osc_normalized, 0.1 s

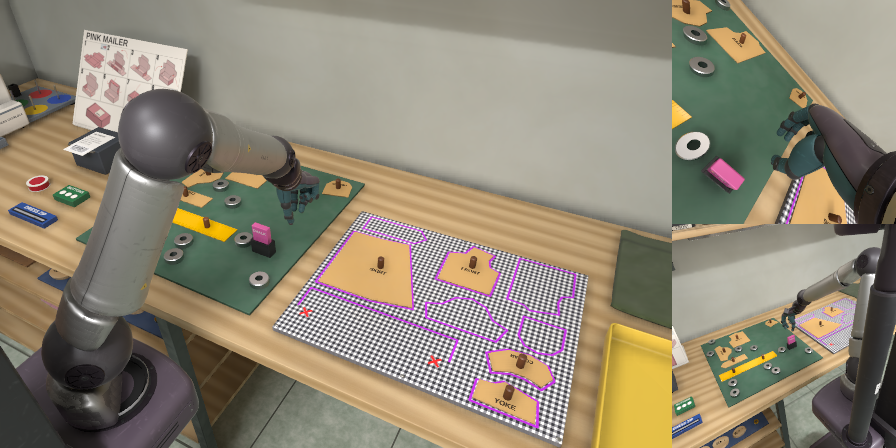R 571 -28 81, 0 -1 -100, 98 19 0, 31, tips 15 24 124, 24 70 126, 6 69 126, -10 40 66, -21 39 60. Base. Camera -182 -523 746, 70 36 -61, 45 -89 -1

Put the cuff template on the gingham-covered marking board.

[0.009, 0.173, 0.001, 0.000, 0.004, 0.176, 0.36, 0.000, 0.000, 0.000, 0.000, 0.000, 0.000, 0.000, 0.000, 0.000, 0.000, 0.000, 0.000, 0.000, 0.000, 0.000, 0.000, 0.000, 0.000]
